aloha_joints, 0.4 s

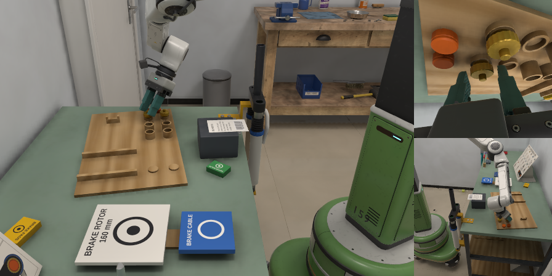R joints 51 71 120 50 -64 -77 46, 564 -492 43, 55 16 -82, -28 96 0, 41. Torso joints 597. Base. Camera 840 590 558, -36 -79 -49, -91 42 0
[0.891, 1.242, 2.102, 0.868, -1.117, -1.343, 0.811, 0.43, 0.597, 0.000, 0.000, 0.000]

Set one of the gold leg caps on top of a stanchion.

[0.894, 1.239, 2.101, 0.863, -1.115, -1.341, 0.811, 0.22, 0.597, 0.000, 0.000, 0.000]
